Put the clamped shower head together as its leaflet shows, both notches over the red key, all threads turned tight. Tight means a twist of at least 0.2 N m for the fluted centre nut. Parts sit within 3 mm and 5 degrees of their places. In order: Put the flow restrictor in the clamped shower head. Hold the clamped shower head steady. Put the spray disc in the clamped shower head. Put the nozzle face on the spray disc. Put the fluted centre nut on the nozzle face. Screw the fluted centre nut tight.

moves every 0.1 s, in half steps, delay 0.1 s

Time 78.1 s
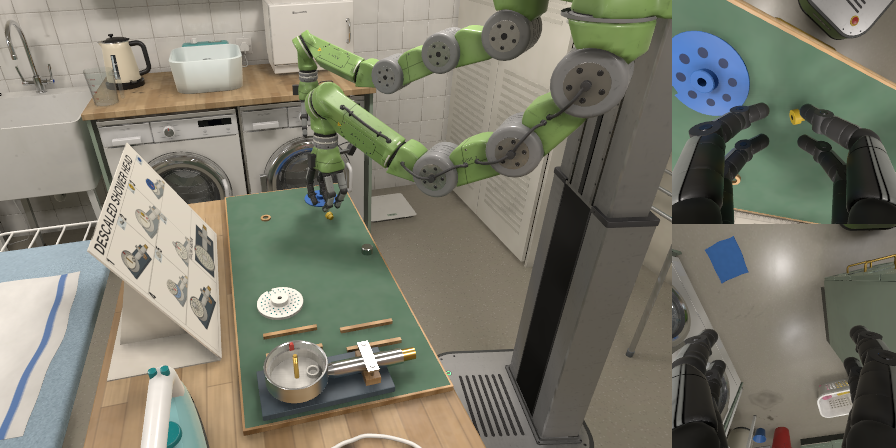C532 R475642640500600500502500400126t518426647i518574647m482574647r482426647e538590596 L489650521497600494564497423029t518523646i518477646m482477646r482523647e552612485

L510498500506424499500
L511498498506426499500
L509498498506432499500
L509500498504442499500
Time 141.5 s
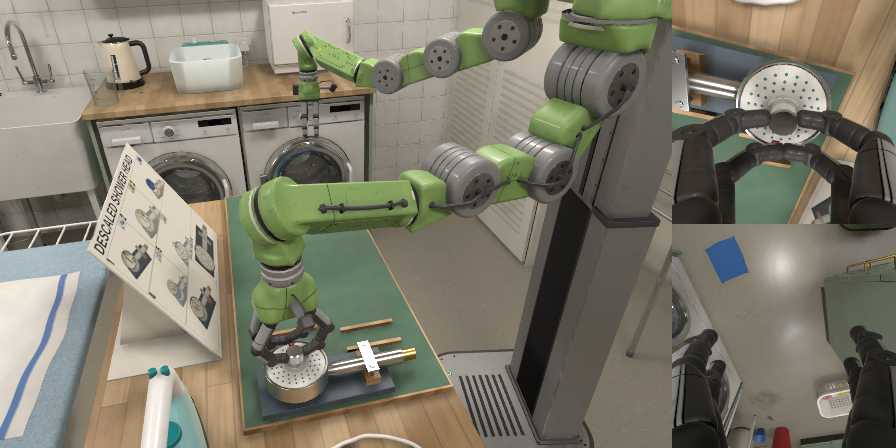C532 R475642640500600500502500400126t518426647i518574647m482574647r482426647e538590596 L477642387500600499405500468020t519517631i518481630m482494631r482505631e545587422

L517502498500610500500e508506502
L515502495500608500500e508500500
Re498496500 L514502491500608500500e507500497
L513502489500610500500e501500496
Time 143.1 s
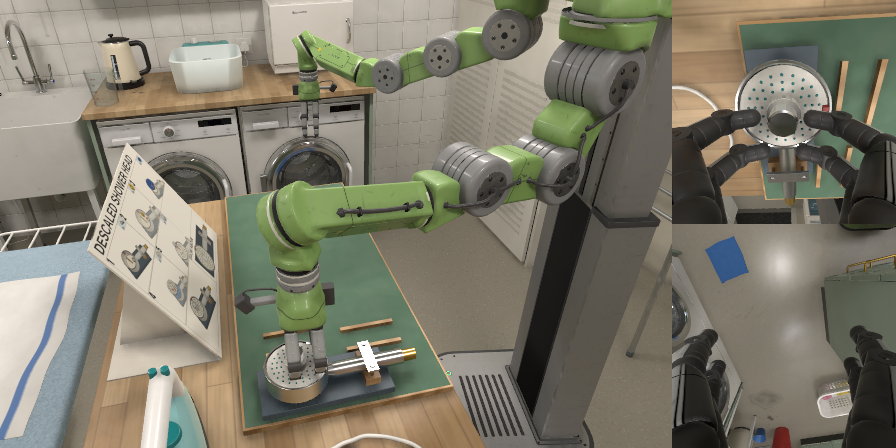C532 R475642640500600500502500400126t518426647i518574647m482574647r482426647e538590596 L482642384500600499485501599036t519524631i518472630m482479631r482521631e550586422

Li500505500
hold
hold
L503498505500476500500
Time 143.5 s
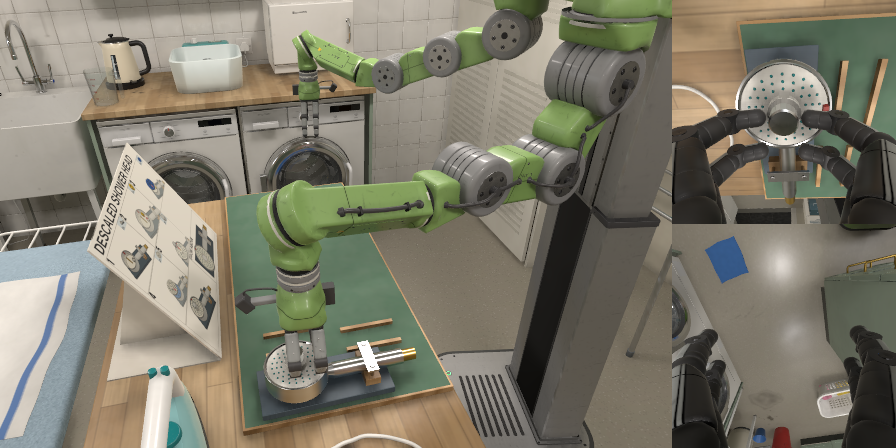C532 R475642640500600500502500400126t518426647i518574647m482574647r482426647e538590596 L482642384500600499485501599030t519522631i518477630m482478631r482522631e550586422

L502498509500448500500
L498498510500420500500
L495496513500396502500
L491498512500388502500
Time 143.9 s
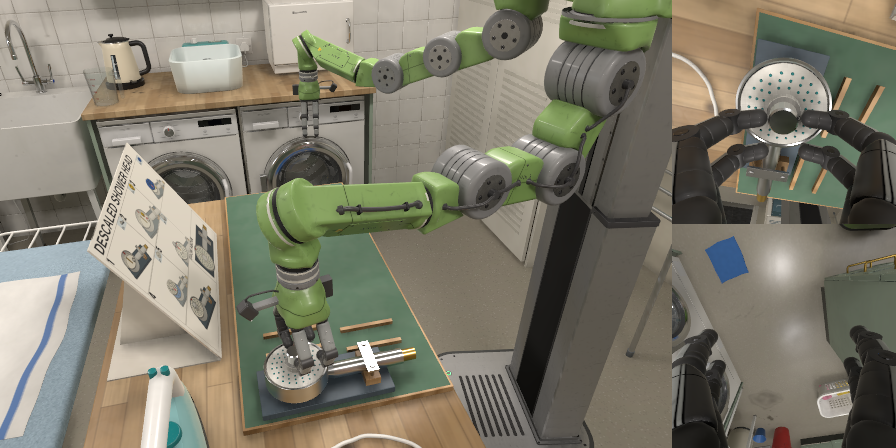C532 R475642640500600500502500400126t518426647i518574647m482574647r482426647e538590596 L482642385501600500450501587029t519522631i518477630m482478631r482522631e549588422

L489498510502386500500
L488496506500384500500
L487498501500386500500
L486498497500386500500
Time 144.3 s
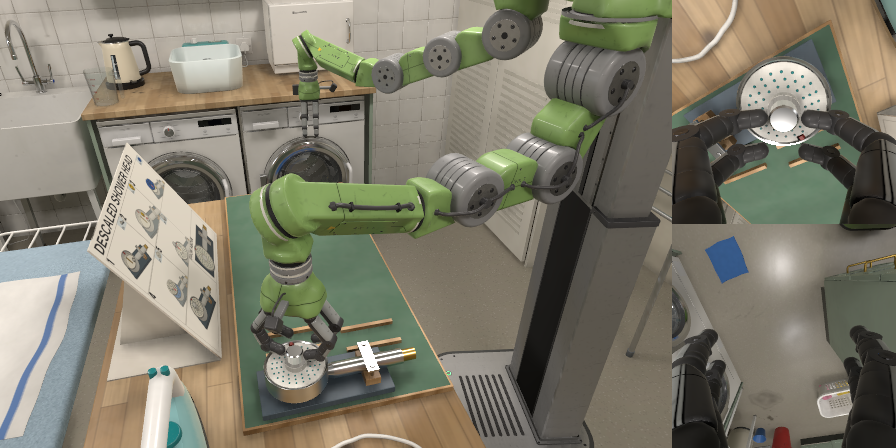C532 R475642640500600500502500400126t518426647i518574647m482574647r482426647e538590596 L479641388500600500402500518029t519522631i518477630m482478631r482523631e547592422

L487498495500386500500
L488498491500386502500
L491498488500386502500
L493498486500386500500
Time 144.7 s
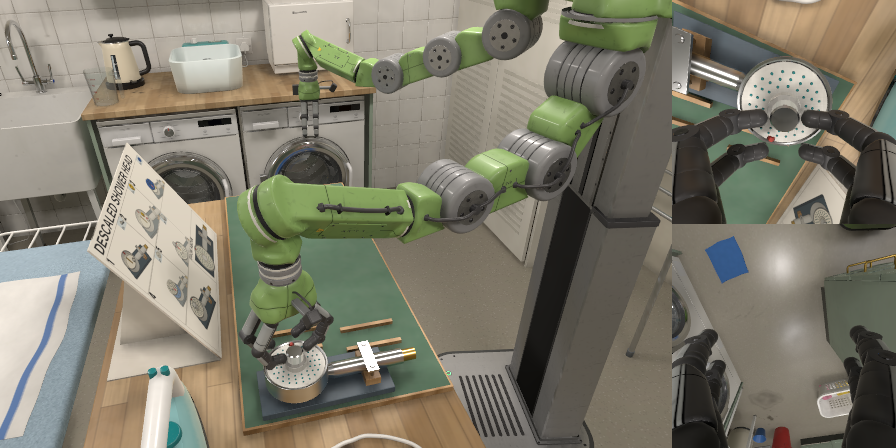C532 R475642640500600500502500400126t518426647i518574647m482574647r482426647e538590596 L475641387500600500423500436029t519522631i518477630m482478631r482523631e543594421

L496500483500384500500
L500500482500384500500
L504498482500386500500
L508498483500386500500
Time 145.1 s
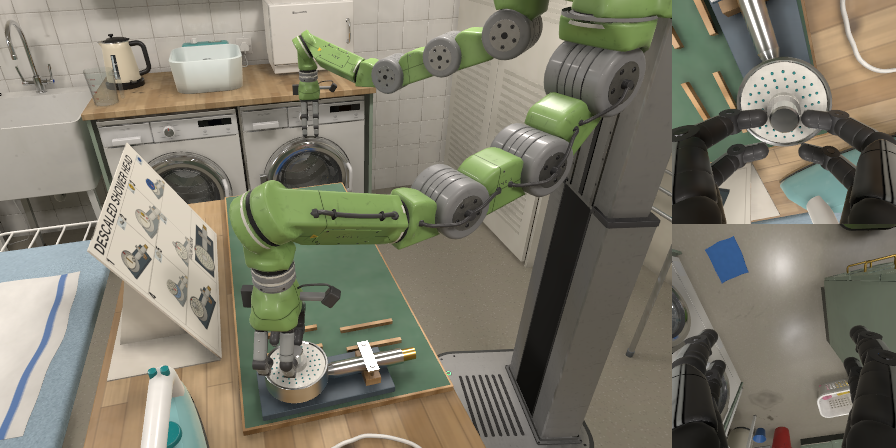C532 R475642640500600500502500400126t518426647i518574647m482574647r482426647e538590596 L474642383500600500501500400029t519522631i518477630m482478631r482523631e541594418

L511498486500386500500
L515498487498386501500
L517498490500386500500
L520500492500386500500
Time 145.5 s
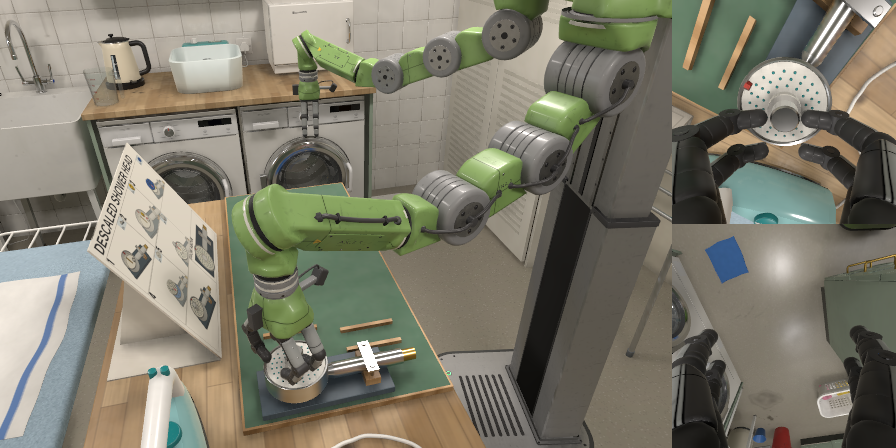C532 R475642640500600500502500400126t518426647i518574647m482574647r482426647e538590596 L476641380500600500577500436029t519522631i518477630m482478631r482523631e541597417

L519498496500386500500t500498500i500502500m500503500r500497500
L520500501500384500500t500496500i500505500m500505500r500495500
L520498503500386500500m500505500r500495500
L519498508500386500500t500497500i500505500m500505500r500495500
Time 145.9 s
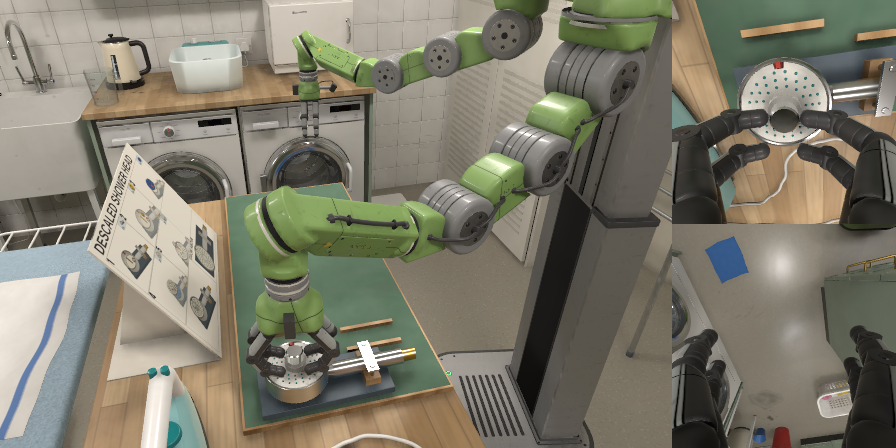C532 R475642640500600500502500400126t518426647i518574647m482574647r482426647e538590596 L479641379500600500598500519025t519521631i518479630m482480631r482520631e544600416

L516498510500390500500t500502500i500499500m500505500r500495500
L514498509500410500500i500499500m500505500r500495500
L510498509500436500500m500505500r500495500
L505500505502466500500m500505500r500495500
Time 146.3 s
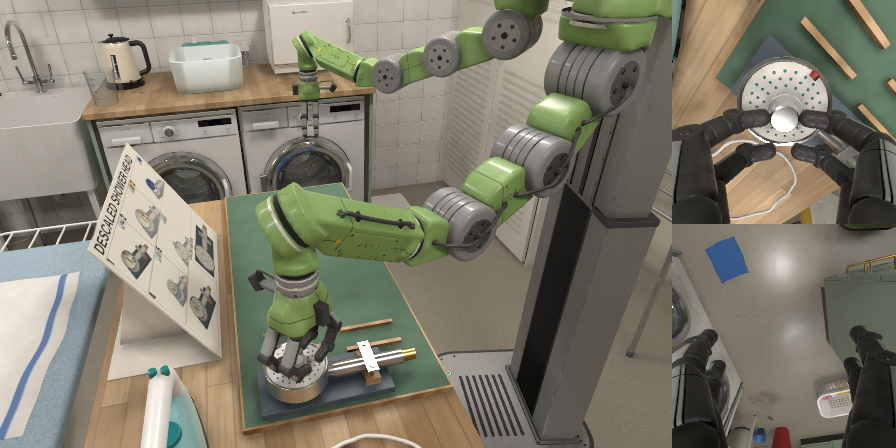C532 R475642640500600500502500400126t518426647i518574647m482574647r482426647e538590596 L482641380500600500555500583025t519521631i518480631m482486631r482514631e545604417

Lm500505500r500495500
L504498501500500500500m500505500r500495500
Lm500505500r500495500
Lt500495499i500505498m500504498r500496498
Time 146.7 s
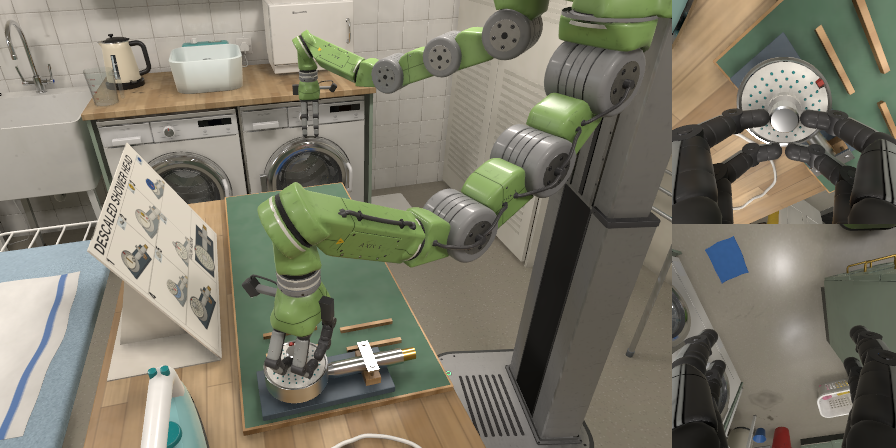C532 R475642640500600500502500400126t518426647i518574647m482574647r482426647e538590596 L482642381500600500542500591026t519521631i518479631m482492631r482509631e546605418

Lt500488495i500514493m500511492r500489492
Lt500484492i500522487m500518485r500482485
Lt500485492i500523486m500520485r500481485
Lt500484491i500524486m500521485r500479485
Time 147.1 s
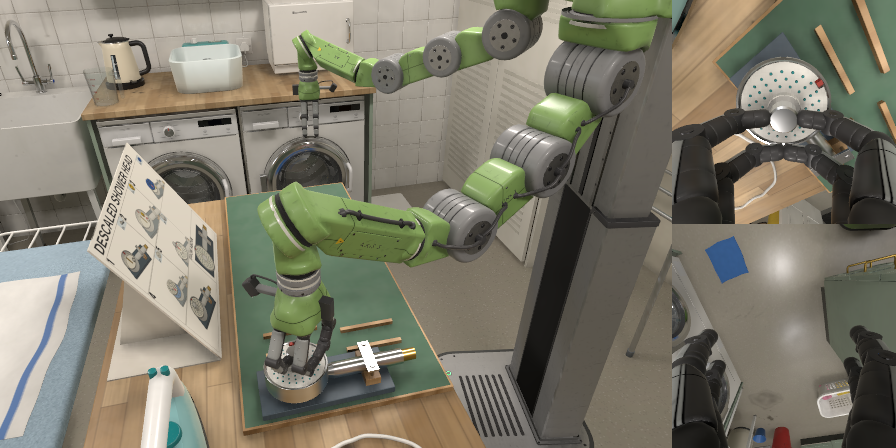C532 R475642640500600500502500400126t518426647i518574647m482574647r482426647e538590596 L482642381500600500542500591020t519517630i518481630m482494629r482506629e546605418

L504498501
Lt499484491r500480486
hold
hold
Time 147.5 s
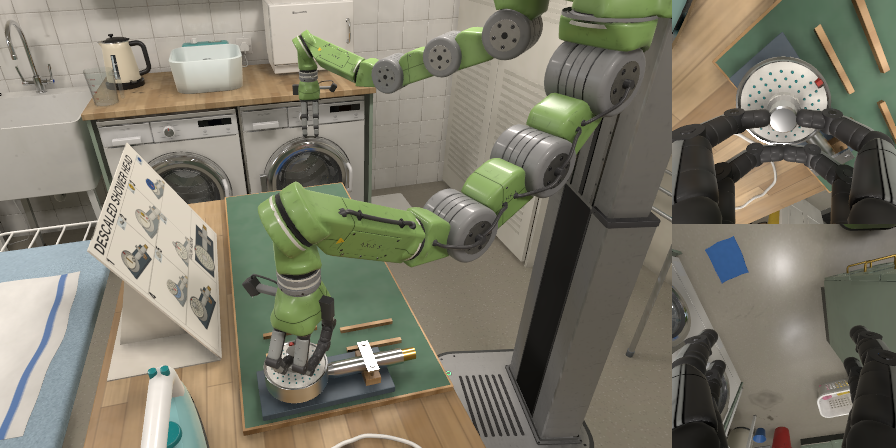C532 R475642640500600500502500400126t518426647i518574647m482574647r482426647e538590596 L482642381500600500542500591020t519517630i518481630m482495629r482505629e546605418

L503498497500524500500
L499498494500550500500
L496498491500578500500
L492498490500600500500
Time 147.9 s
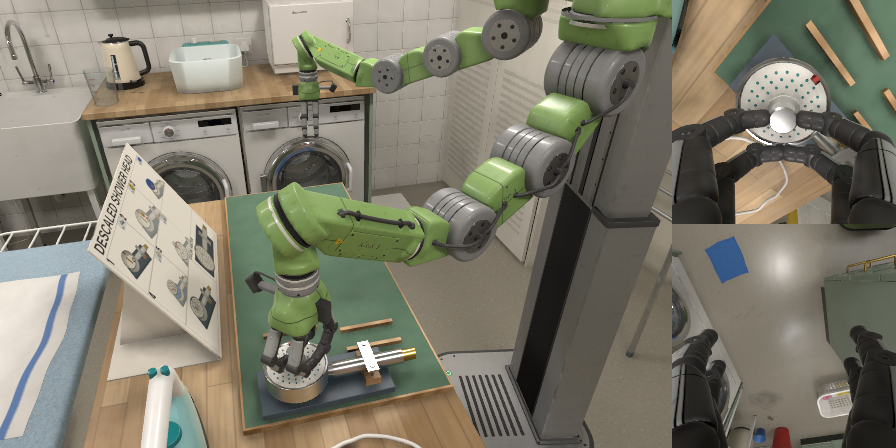C532 R475642640500600500502500400126t518426647i518574647m482574647r482426647e538590596 L482642381500600500558500581020t518517630i518481630m482495629r482505629e545604417

L490498491500608500500
L487498493500610500500
L486498497500610502500
L487498501500610502500
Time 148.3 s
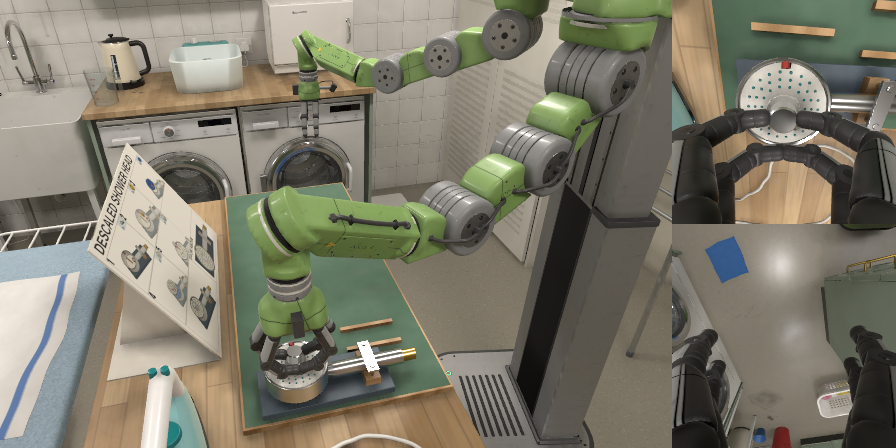C532 R475642640500600500502500400126t518426647i518574647m482574647r482426647e538590596 L479642379501600500599499515020t518517631i518481630m482495629r482505629e543600416

L486498505500610500500
L488498507500610500500
L489498510500610502500
L493498513500610500500
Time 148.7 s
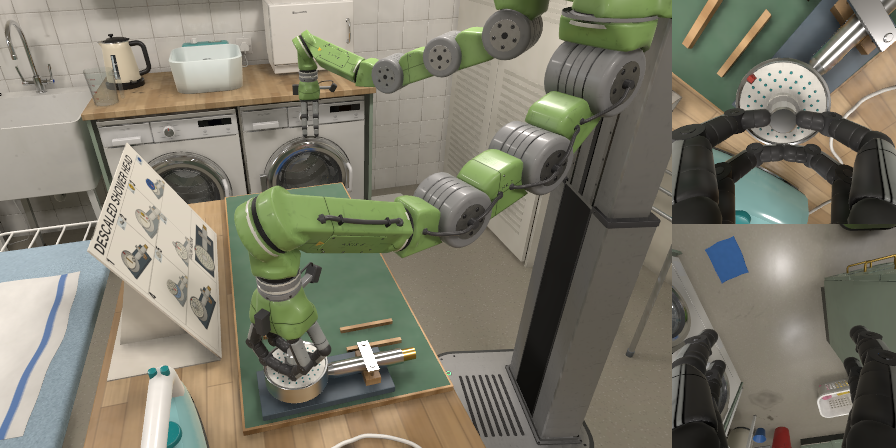C532 R475642640500600500502500400126t518426647i518574647m482574647r482426647e538590596 L476642380500600500577500436020t518517631i518481631m482495629r482505629e541596416

L496498516500610500500
L498498518500610500500
L502498519500610500500
L506498518502610500500
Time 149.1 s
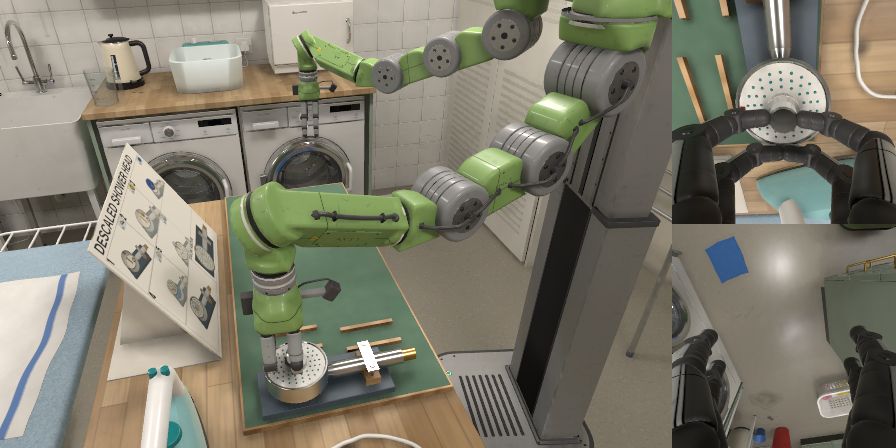C532 R475642640500600500502500400126t518426647i518574647m482574647r482426647e538590596 L474642383500600500504500400020t518517631i518481631m482495629r482505629e541595418

L508498516502612500500
L513498515500610500500
L515498514500610500500
L518500510500610500500
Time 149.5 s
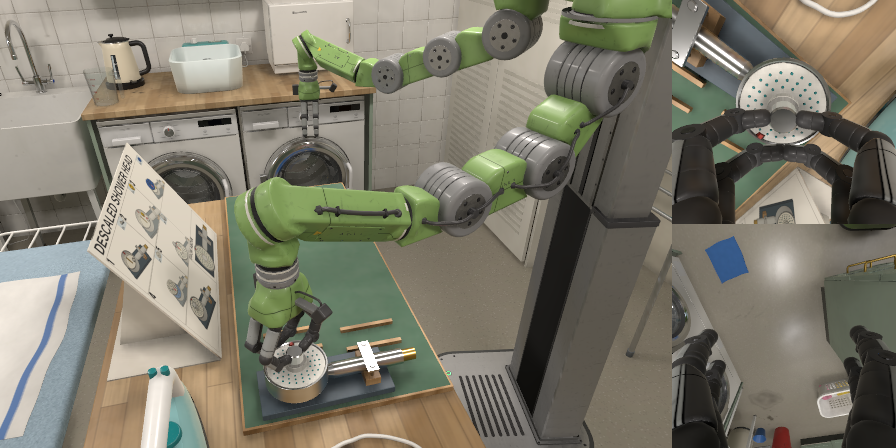C532 R475642639500600500502500400126t518426647i518574647m482574647r482426647e538590596 L475642386500600500428500431020t518517631i518481631m482495629r482505629e543594421

L519498507500610500500
L519498505500610500500
Re498498500 L520500501500610500500e514480503
Re498500500 L519500496500610498500e512478501
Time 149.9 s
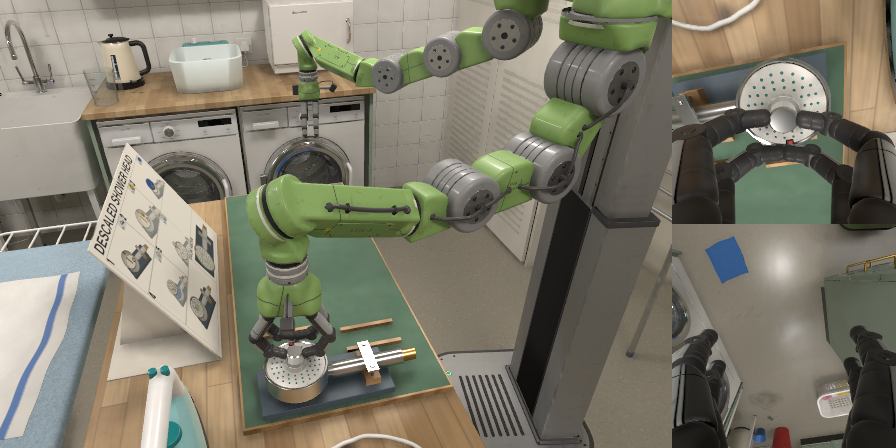C532 R475642639500600500502500400126t518426647i518574647m482574647r482426647e538590596 L478642387500600499400500508020t518517631i518481631m482495629r482505629e547593422

L518498494500610498500
L516498492500606500500t500488493i499519490m500516490r500484490
L514500491500588500500t500496498i500507497m500506497r500494497
L510498494500562500500t500501500i500500501m500500501r500500501
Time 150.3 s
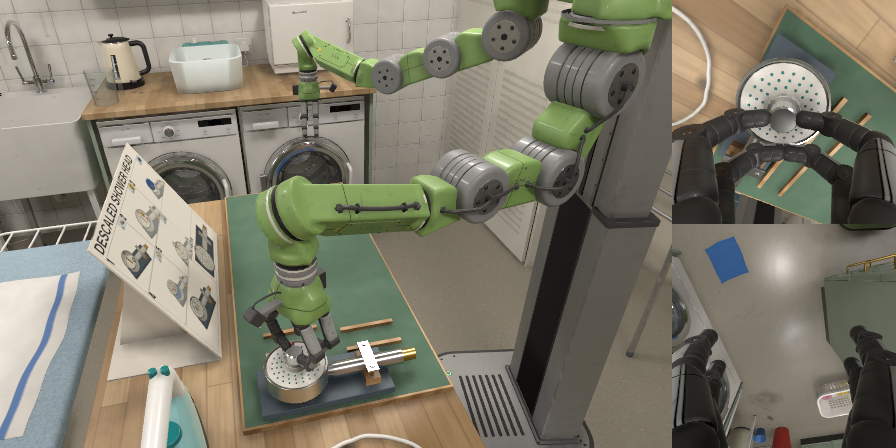C532 R475642639500600500502500400126t518426647i518574647m482574647r482426647e538590596 L482642386500600500439500579020t518517631i518481631m482495629r482505629e550589423

L507498497500532500500t500502500i500499500m500499500r500501500
L504500499500510500500t500502500i500499500m500499499r500501499
Lt500502500i500499499m500498499r500502499
Lt500505499i500496499m500493499r500507499
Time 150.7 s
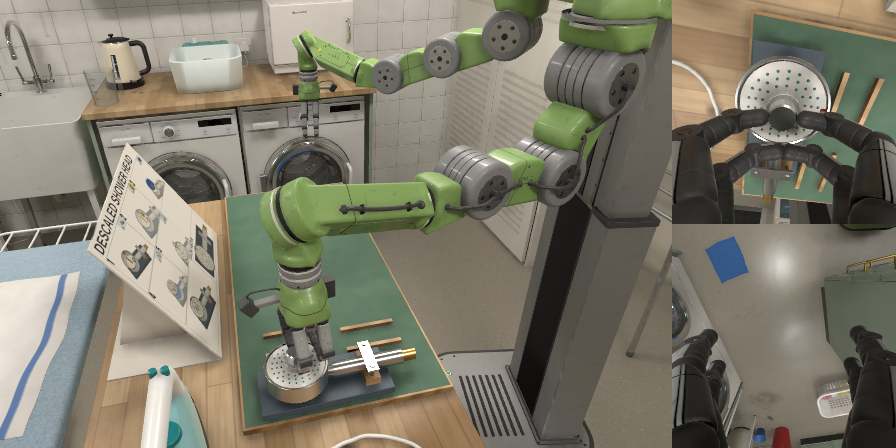C532 R475642640500600500502500400126t518426647i518574647m482574647r482426647e538590596 L483642385500600500465500594024t518519631i518478632m482493630r482507630e550588422

Lt500506500i500492499m500486500r500514500
Lt500502500m500487501r500513501
Li500498500
L503498497i500503500
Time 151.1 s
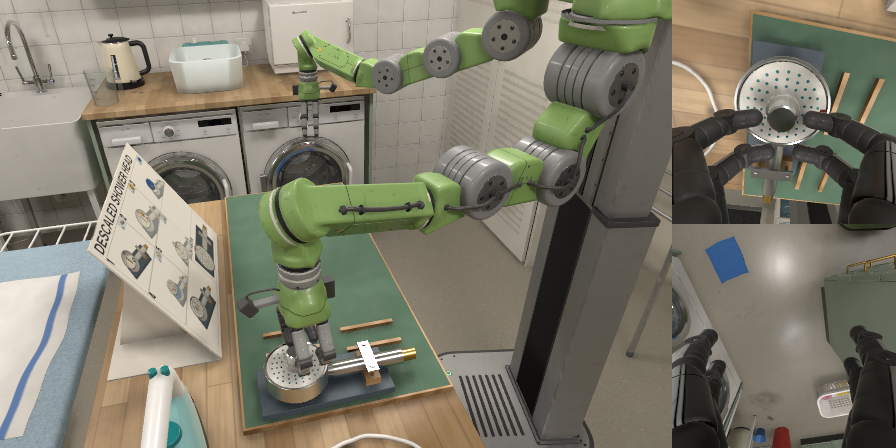C532 R475642640500600500502500400126t518426647i518574647m482574647r482426647e538590596 L482642385500600500465500594036t518524631i518472631m482482630r482518630e550588422

Li500505500
L502500499i500505500m500499500
hold
hold
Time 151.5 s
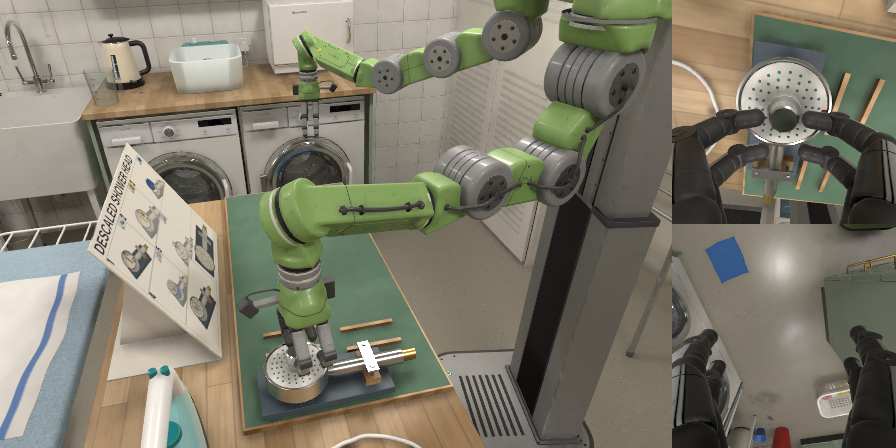C532 R475642640500600500502500400126t518426647i518574647m482574647r482426647e538590596 L482642385500600500465500594031t518523631i518476631m482478630r482522630e550588422

L501498502500476500500
L499498506500448500500
L496498509500418500500
L491498510500396500500
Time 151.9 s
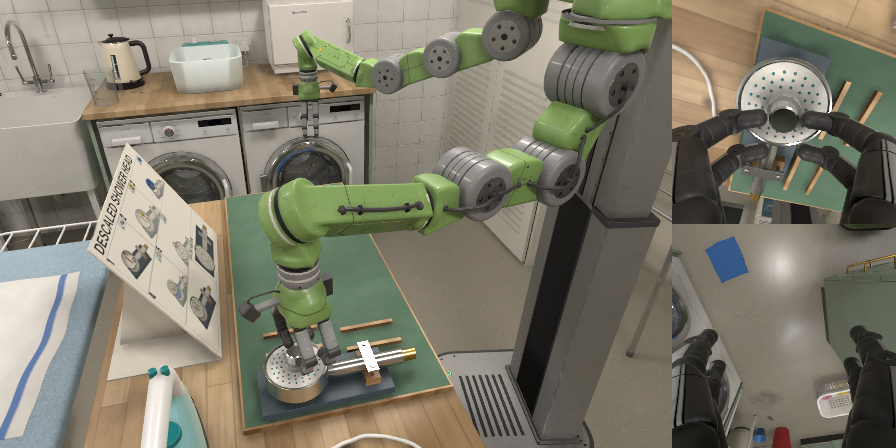C532 R475642640500600500502500400126t518426647i518574647m482574647r482426647e538590596 L482642385500600500448500585029t518523631i518477631m482478630r482522630e550589422

L488498509500386500500
L486498507500384500500
L485500503500384500500
L486498497500384502500
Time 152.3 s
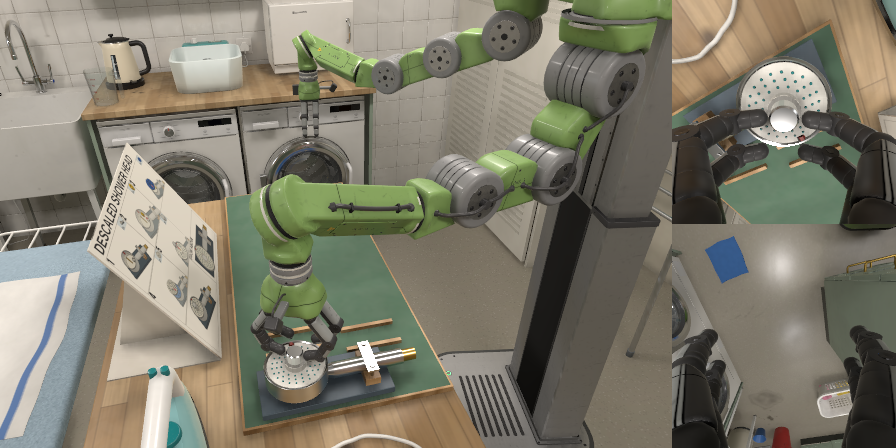C532 R475642640500600500502500400126t518426647i518574647m482574647r482426647e538590596 L479642388500600500402500518029t518523631i518477631m482478630r482522630e547592422

L487498493500384502500
L488498491500384500500
L491498488500384500500
L493500486500384500500
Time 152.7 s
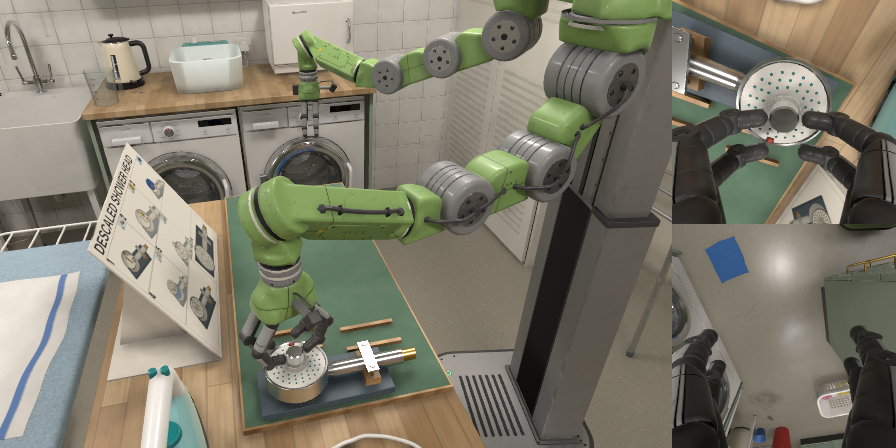C532 R475642640500600500502500400126t518426647i518574647m482574647r482426647e538590596 L475642386500600500424500435029t518523631i518477631m482478630r482522630e543594421

L496500483500386500500
L500498482500384502500
L504498482500384502500
L508498483500384500500
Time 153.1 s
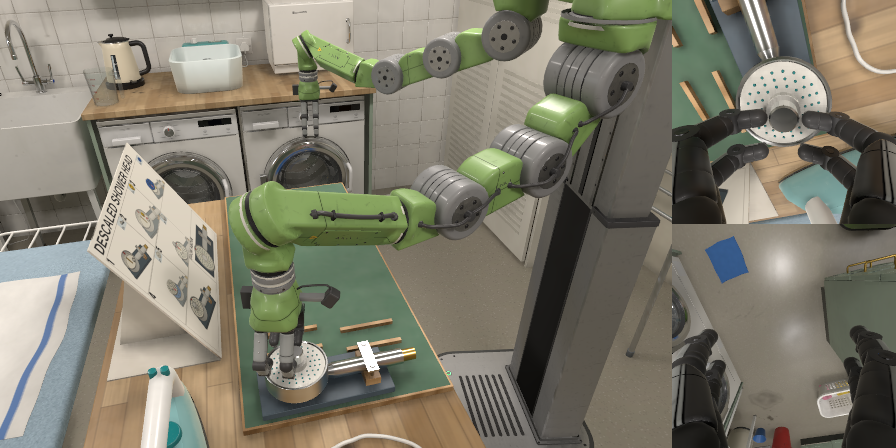C532 R475642640500600500502500400126t518426647i518574647m482574647r482426647e538590596 L474642383500600500502500400029t518523631i518477631m482478630r482522630e541595418

L512498484500384500500
L515498487500386500500
L517498490500386500500
L518498492500384500500
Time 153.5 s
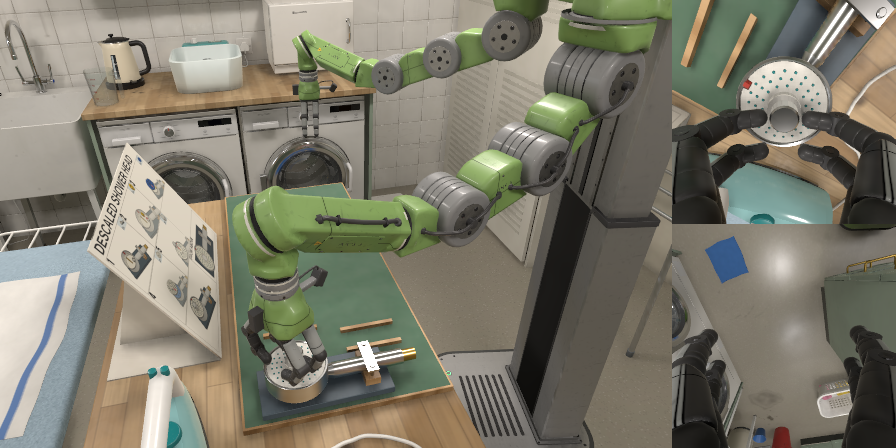C532 R475642640500600500502500400126t518426647i518574647m482574647r482426647e538590596 L476642380500600500579500438029t518523631i518477631m482478630r482522630e541597416

L521500499500384500500
L522500501500384500500t501498500i500503500m500503500r500498500
L519498505500384500500t501495500i500505500m500505500r500496500
L519498508500386500500i500505500r500496500
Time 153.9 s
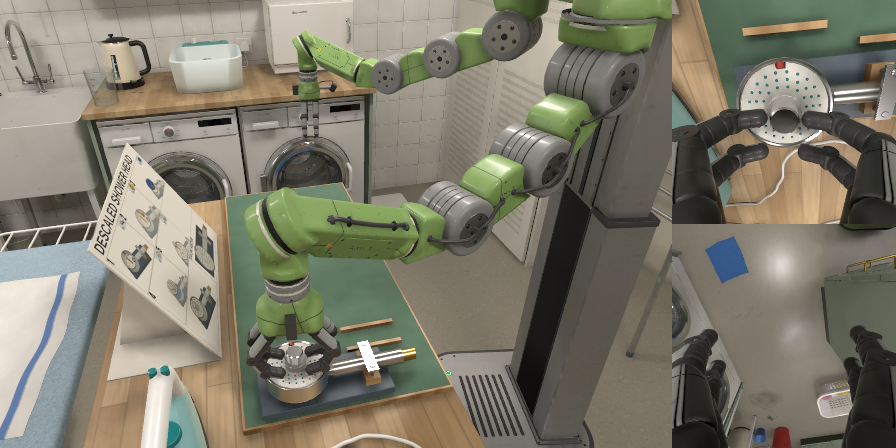C532 R475642640500600500502500400126t518426647i518574647m482574647r482426647e538590596 L479642379500600500598500522028t518522631i518478631m482478630r482522630e544601416

L516498512500386500500t500499500i500505500m500505500r500496500
L513498513500388500500t500502500i500501500m500505500r500496501
L509498512500408500500i500500499m500505500r500496500
L508500510502436500500m500505500r500495500
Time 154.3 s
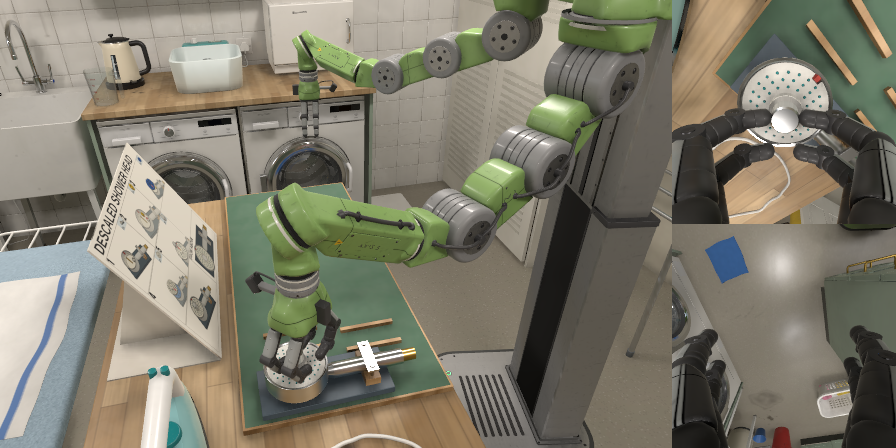C532 R475642640500600500502500400126t518426647i518574647m482574647r482426647e538590596 L482642381500600500546501589023t519521631i518481631m482484630r482517630e545605418

L507498506502466500500m500505500r500495500
Lm500505500r500495500
Lm500505500r500495500
Lm500505500r500495500
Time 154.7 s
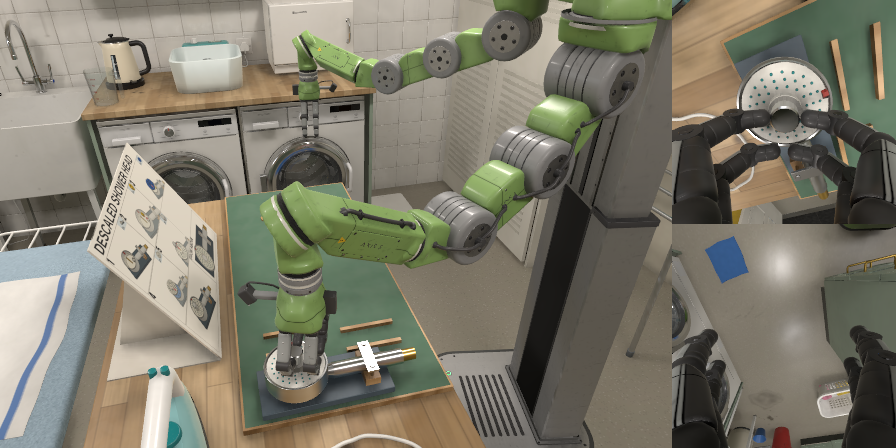C532 R475642640500600500502500400126t518426647i518574647m482574647r482426647e538590596 L483642382500600500516500599025t519522631i518480631m482490631r482511631e546606418

Lm500504500r500495500
Lt500494498i500504498m500503498r500497498
Lt500488495i500513494m500511492r500489492
Lt500484492i500521488m500518485r500482486
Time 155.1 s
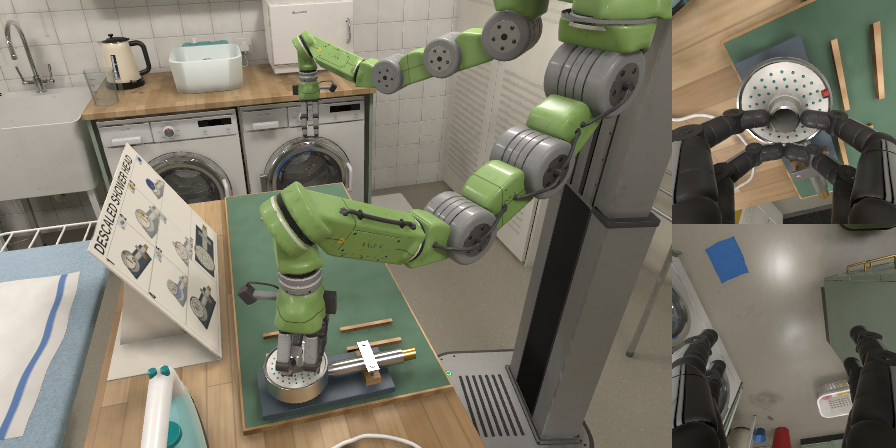C532 R475642640500600500502500400126t518426647i518574647m482574647r482426647e538590596 L483642382500600500517500599024t519520631i518480630m482494631r482507631e546606418

L504496501t500485491i500523486m500520484r500481485
Lt499484491i500524486m500521485r500479485
hold
hold
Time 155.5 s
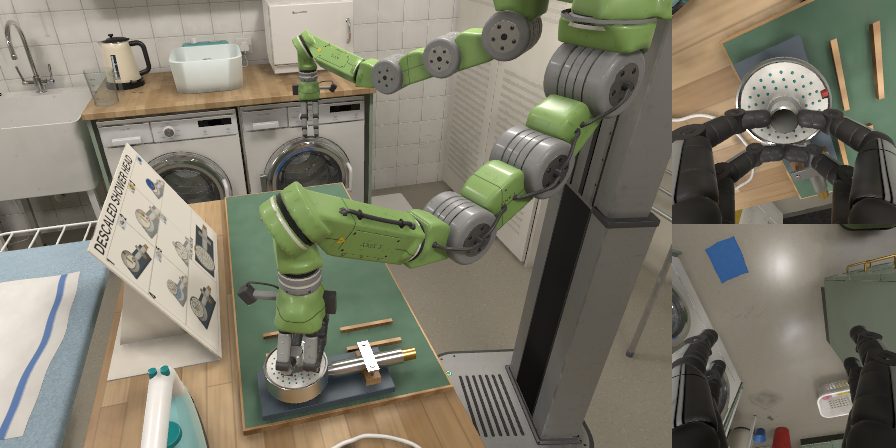C532 R475642640500600500502500400126t518426647i518574647m482574647r482426647e538590596 L483642382500600500517500599020t519517630i518482630m482495629r482506629e546606418

L505496497500524500500m500521484
L504496493500552500500
L501496488500582500500
L497496487500606500500
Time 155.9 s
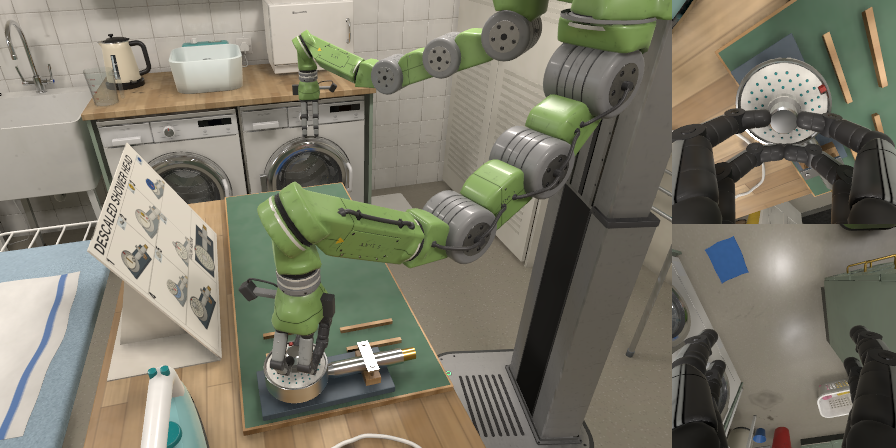C532 R475642640500600500502500400126t518426647i518574647m482574647r482426647e538590596 L482642382500600500535500594020t517517630i518481630m482495630r482506630e546606418

L493496488500616500500
L490496489500616502500
L487496493501616502500
L486496497500616500500
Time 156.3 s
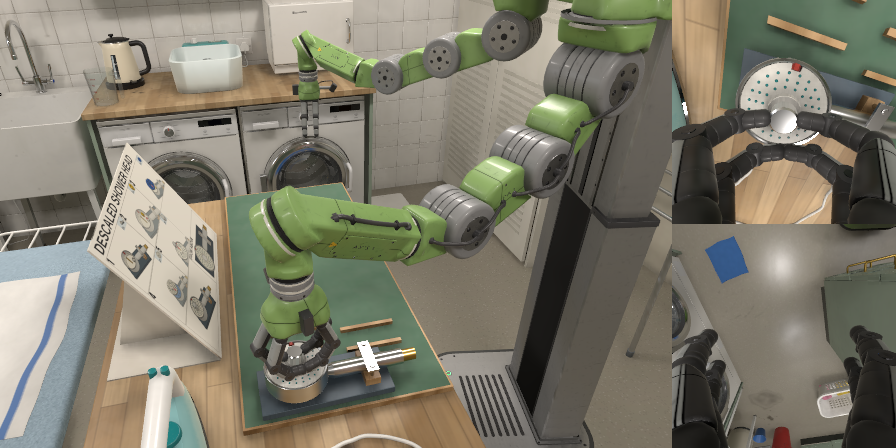C532 R475642640500600500502500400126t518426647i518574647m482574647r482426647e538590596 L480642379500600500593500537020t517517630i518481630m482495630r482506630e544602417

L487496501500616500500
L486496505500616500500
L488496507500616500500
L491496512500616500500
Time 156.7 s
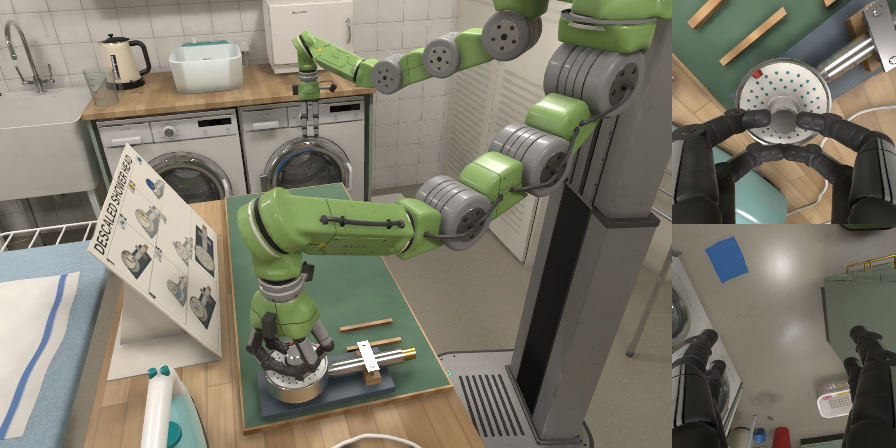C532 R475642640500600500502500400126t518426647i518574647m482574647r482426647e538590596 L476642379501600500587499451020t517517630i518481630m482495630r482506630e542598416

L494498515502616500500
L496498516502616500500
L500498516500616500500
L504496517500616500500i499524485
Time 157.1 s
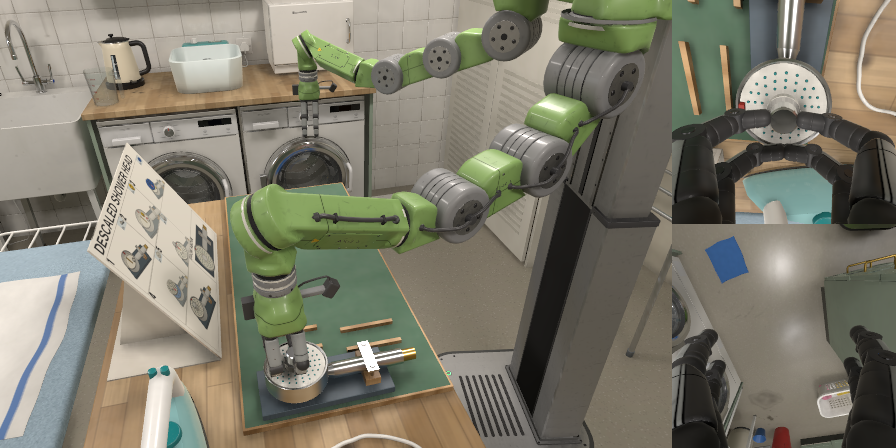C532 R475642639500600500502500400126t518426647i518574647m482574647r482426647e538590596 L474642382500600500517500401020t517517630i518481630m482495630r482506630e541595418

L508498518500616500500i499524485
L512498517500616500500t501484490i498524485
L515498514500616500500i498524485
Re498498500 L518498510500616500500i498524485e512486509
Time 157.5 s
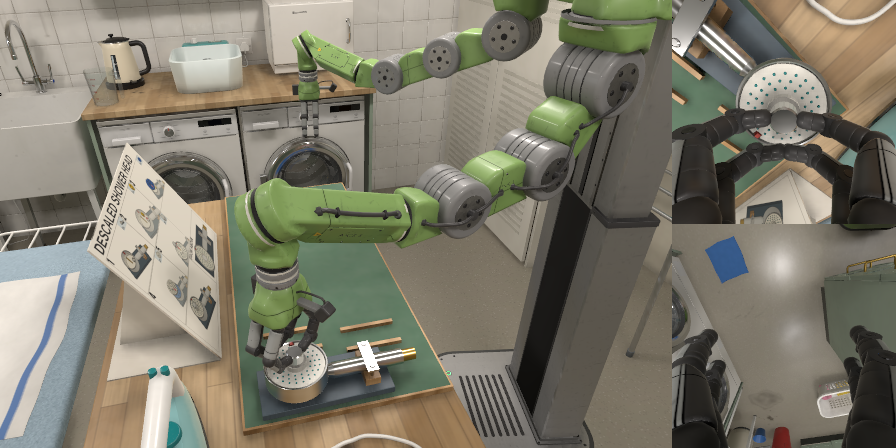C532 R475642639500600500502500400126t518426647i518574647m482574647r482426647e538590596 L475642386500600500434500425019t517517631i518482630m482495630r482506630e543595421

L521498507500614500500i498524485
L521498505500614500500i498524485
L520498501500616498500i498524485
L521498497500616498500i498524485
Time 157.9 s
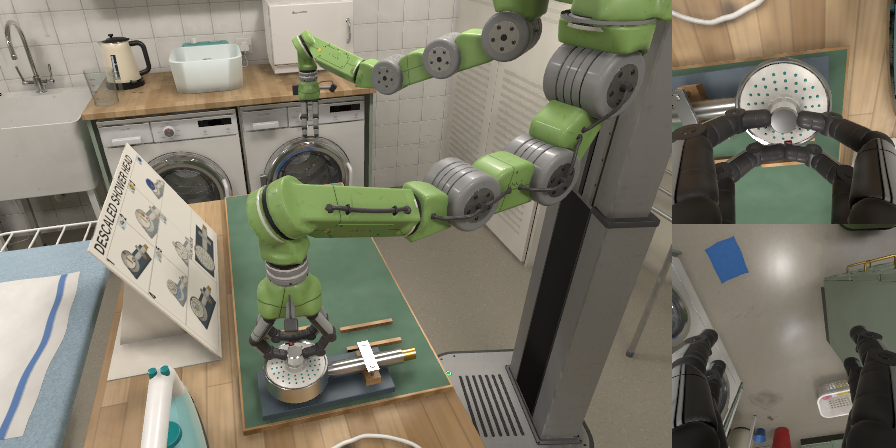C532 R475642640500600500502500400126t518426647i518574647m482574647r482426647e538590596 L478642387500600500400500503019t518517631i518482630m482495630r482506630e547593422

L520498492500616500500i498524485
L517498490500612500500t501488493i498519490m500517489r500483489
L514498491500590500500t500496498i499507498m500506497r500494497
L510498492500564500500t500501500i500500501m500499500r500501500
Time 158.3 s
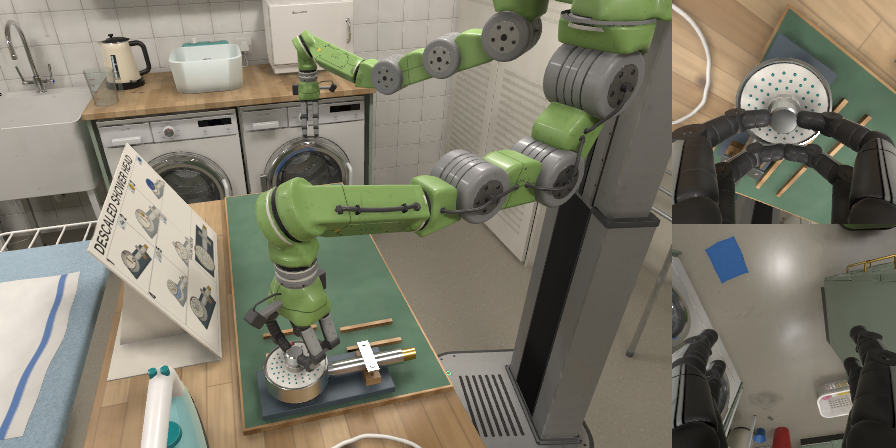C532 R475642640500600500502500400126t518426647i518574647m482574647r482426647e538590596 L482642386500600500438500579019t518517631i518482630m482495630r482506630e550589422

L507498496500534500500t499501500i500499500
Lt500502500i500499500m500498500r500502500
L504500501500502500500t500502499i500498499m500498499r500502499
Lt500505499i500495499m500493500r500507500
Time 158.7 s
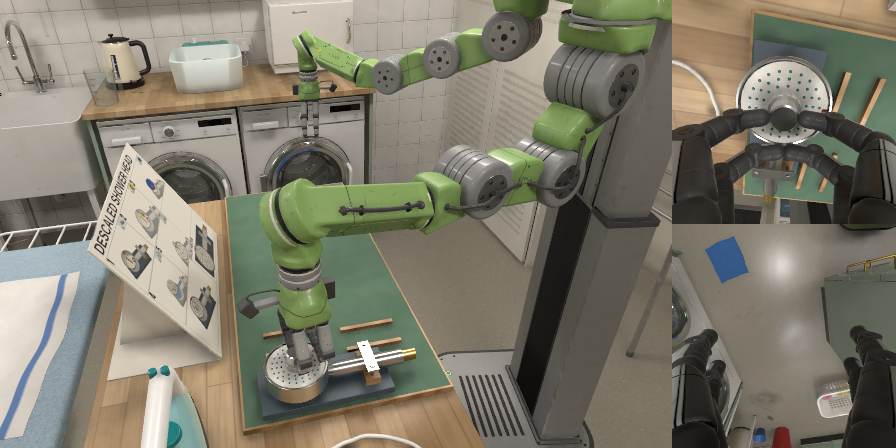C532 R475642640500600500502500400126t518426647i518574647m482574647r482426647e538590596 L483642385500600500465500594024t518520631i518480631m482493630r482508630e550588422

L502498499t500506500i500491499m500485500r500514500
Lt500502500i500494500
Lt500499500i500499500
Li500503500
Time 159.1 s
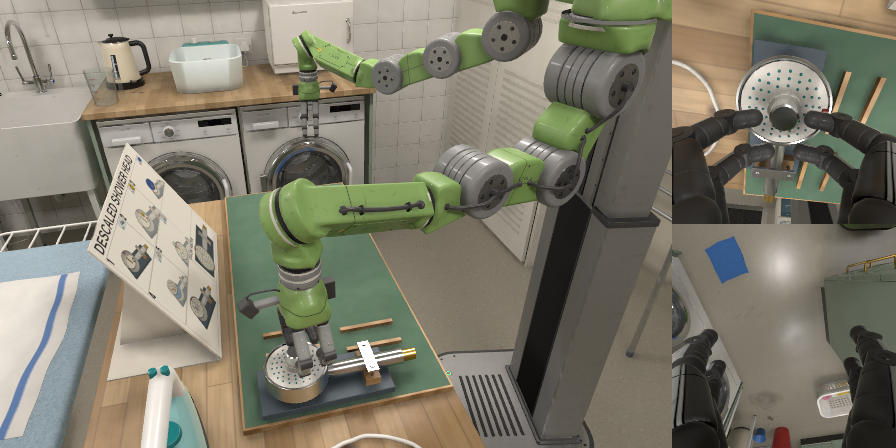C532 R475642640500600500502500400126t518426647i518574647m482574647r482426647e538590596 L483642385500600500465500594036t518525631i518472631m482481630r482519630e550588422

L501500502500486500500i500504500
L499500506500462500500i500504500
L496498507500434500500
L494498509500406500500
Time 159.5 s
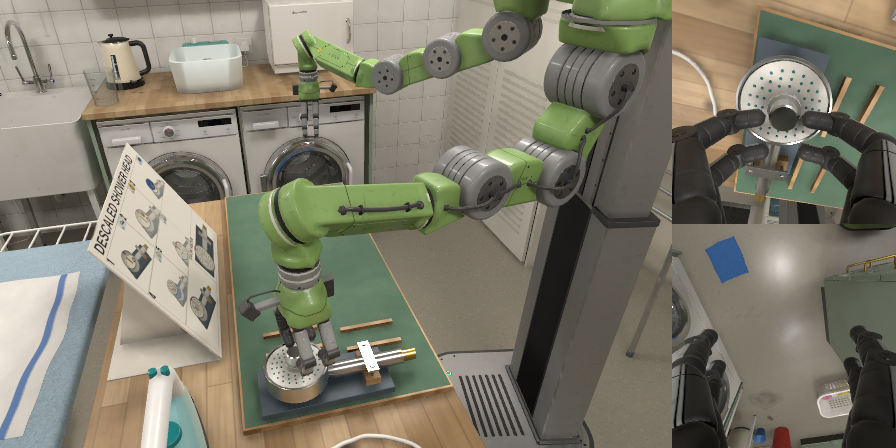C532 R475642640500600500502500400126t518426647i518574647m482574647r482426647e538590596 L482642385500600500453500588031t518523630i518476631m482478630r482522630e550588422

L489498510500390500500
L488498509500386500500
L486498505500384500500
L486498499500384500500
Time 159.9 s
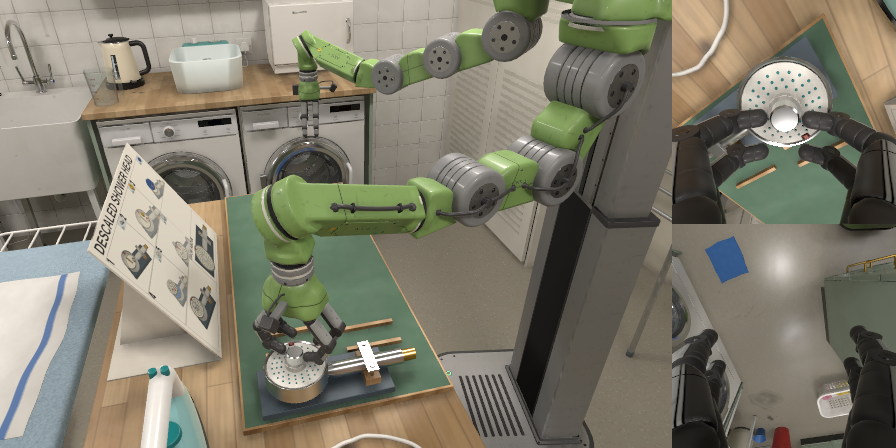C532 R475642640500600500502500400126t518426647i518574647m482574647r482426647e538590596 L480642387500600500404500529029t518523630i518477630m482478630r482522630e547592422

L487498495500384500500
L487498493498384500500
L488498489498384500500
L491498488500384502500
